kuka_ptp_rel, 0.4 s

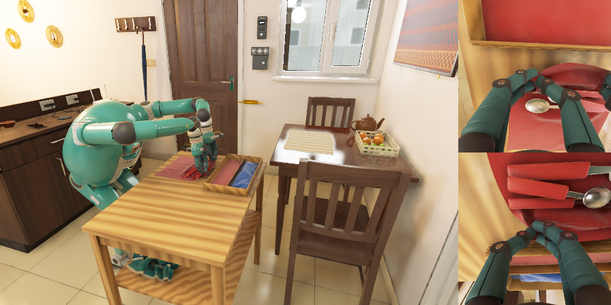R joints 129 50 -87 86 94 -81 -26, 604 -72 802, 15 -1 -99, 0 100 -1, 0, tips 0 -6 147, 12 5 148, -12 7 148. L joints 123 50 -76 89 -93 87 -24, 603 70 810, 18 0 -98, 0 -100 0, 0, tips 0 8 146, 12 -4 148, -12 -6 146. Torso joints 291. Base. Camera 1073 -1063 1356, -29 87 -39, 95 31 -1

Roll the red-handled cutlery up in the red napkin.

R: PTP_REL {A1 2.24, A2 3.69, A3 -1.80, A4 12.46, A5 -6.95, A6 3.14, A7 10.41}
R: GRIP(0.2)
L: PTP_REL {A1 0.38, A2 3.79, A3 -0.51, A4 11.47, A5 -6.12, A6 -1.56, A7 8.33}
L: GRIP(0.4)
SET_torso({t1 1.4})
